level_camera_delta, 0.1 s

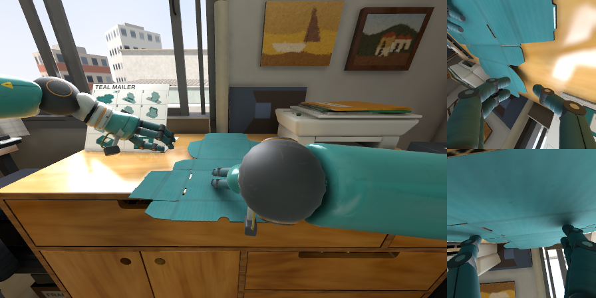R 53 212 311, 2 57 82, -100 -6 6, 126, tips 0 -76 145, 12 74 146, -12 74 147. L -174 167 425, 65 61 45, -76 50 41, 36, tips 0 27 146, 12 -26 146, -12 -26 146. Base. Head 0 23. Camera 231, 0 39 92, 100 0 0

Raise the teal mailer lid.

R501516500496501497500t500501501i500498501m500500500 L529513539489479475499t500500500i500500500m500500500 B500500500 E500499
